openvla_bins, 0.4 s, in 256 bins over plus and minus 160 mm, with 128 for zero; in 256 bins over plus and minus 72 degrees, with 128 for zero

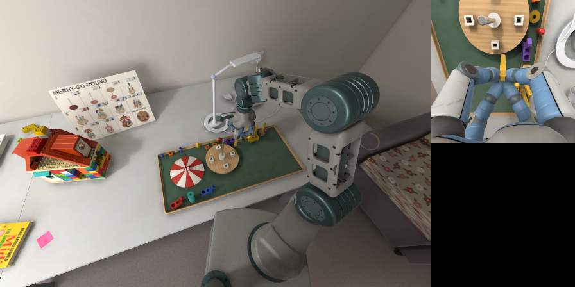R 111 -46 770, 1 56 83, 45 -74 50, 10, tips 0 -18 156, 16 0 156, 0 11 153, -11 0 153. Base. Head 8 55. Camera 1526, 0 -57 -82

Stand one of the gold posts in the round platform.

122 150 131 128 128 127 0 128 128 128 128 128 128 128 128 128 128 128 128 128 128 128 128 128
